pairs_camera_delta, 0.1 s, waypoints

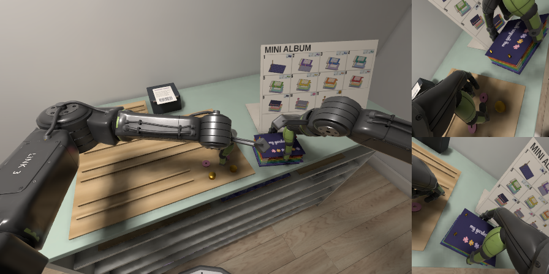R 232 19 569, -1 69 73, -8 -72 69, 95, tips 14 -8 124, 23 102 125, 6 102 126, -10 43 56, -22 42 51. L 66 59 581, -1 70 71, -32 67 -67, 21, tips 17 -22 107, 17 -72 108, 6 -44 74, -10 -40 66, -22 -39 60. Base. Head 6 46. Camera 1276, 0 -70 -72

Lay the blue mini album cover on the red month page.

R: position x=-1 y=+0 z=+0 rotation rx=+0.0 ry=+0.0 rz=-0.1 grip=+1 thumb thumb_x=+0 thumb_y=-2 thumb_z=-1 index index_x=+0 index_y=+3 index_z=-1 middle middle_x=+0 middle_y=+3 middle_z=+0 ring ring_x=+0 ring_y=-1 ring_z=+0 little little_x=+1 little_y=+0 little_z=+1 | L: position x=-1 y=+9 z=+9 rotation rx=+0.0 ry=-0.4 rz=-0.4 thumb thumb_x=+1 thumb_y=+0 thumb_z=+0 index index_x=+0 index_y=+0 index_z=+0 middle middle_x=+0 middle_y=+0 middle_z=+0 ring ring_x=+0 ring_y=+0 ring_z=+0 little little_x=+0 little_y=+0 little_z=+0 | base forward=+0 left=+0 turn_left=+0.0 | head pan=+0.2 tilt=-0.1
